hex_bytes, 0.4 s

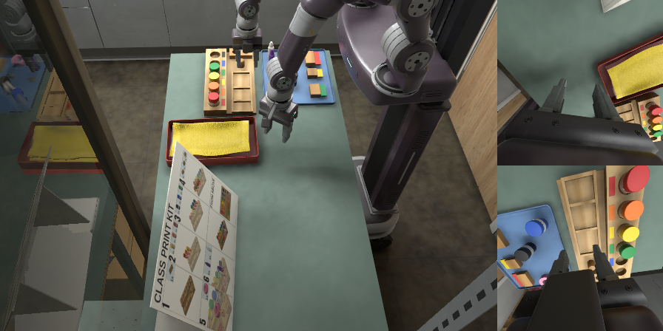R -6 999 1154, 0 100 -1, -100 0 -4, 48. L 79 950 800, 1 100 0, -84 1 55, 50. Base. Camera 1120, 0 81 58, 100 0 0

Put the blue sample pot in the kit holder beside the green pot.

96251184A7F47F48027D4800800800800800800768800800800
